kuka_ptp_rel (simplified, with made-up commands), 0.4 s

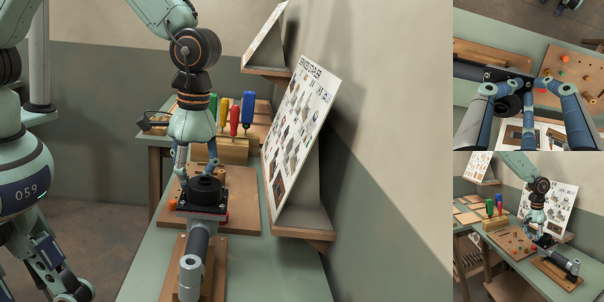R joints 0 27 99 0 48 -91, 495 3 154, -1 0 -100, -3 100 0, 21, tips 0 -18 146, 16 9 146, -16 9 146. Torso joints 279. Base. Camera 747 -571 466, -28 89 -37, 94 33 8

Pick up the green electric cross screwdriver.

PTP_REL {A1 -5.01, A2 -3.64, A3 1.48, A4 -0.84, A5 2.12, A6 4.10}
GRIP(21.5)
